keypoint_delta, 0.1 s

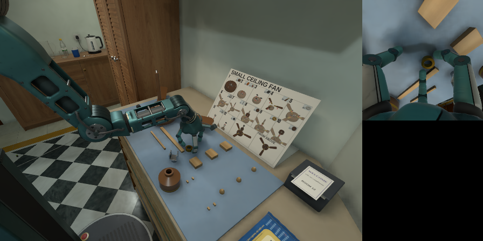R 33 540 566, 0 100 0, -73 0 -68, 67, tips 0 -56 153, 30 18 152, -30 17 153. Base. Camera 566, -1 58 81, 100 2 0

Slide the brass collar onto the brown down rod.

R500500500496500497503500503t500500499i496498500m504497500 B500500500
